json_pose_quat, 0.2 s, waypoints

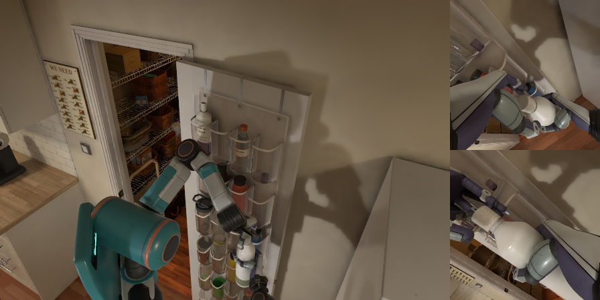R 404 122 1402, -50 87 1, 87 50 0, 44, tips 15 15 121, 21 83 123, 4 65 123, -13 71 119, -28 97 101. L 413 92 1501, 0 0 -100, -75 -66 0, 70, tips 15 -5 122, 24 -90 123, 6 -90 123, -9 -31 78, -18 -32 70. Camera 87 -592 2395, 27 79 -55, 95 -30 2
{"right": {"position": [0.404, 0.122, 1.402], "rotation": [0.615, -0.351, -0.610, -0.356], "gripper": 0.044, "thumb": [0.015, 0.015, 0.121], "index": [0.021, 0.083, 0.123], "middle": [0.004, 0.065, 0.123], "ring": [-0.013, 0.071, 0.119], "little": [-0.028, 0.097, 0.101]}, "left": {"position": [0.413, 0.092, 1.501], "rotation": [0.000, 0.912, -0.410, 0.000], "gripper": 0.070, "thumb": [0.015, -0.005, 0.122], "index": [0.024, -0.090, 0.123], "middle": [0.006, -0.090, 0.123], "ring": [-0.009, -0.031, 0.078], "little": [-0.018, -0.032, 0.070]}}

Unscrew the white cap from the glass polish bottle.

{"right": {"gripper": 0.029, "thumb": [0.017, 0.047, 0.114], "index": [0.020, 0.065, 0.122], "middle": [0.005, 0.046, 0.115], "ring": [-0.013, 0.068, 0.119]}, "left": {"rotation": [0.000, 0.912, -0.409, 0.000], "gripper": 0.071, "thumb": [0.015, -0.004, 0.122], "ring": [-0.009, -0.031, 0.077], "little": [-0.018, -0.033, 0.071]}}
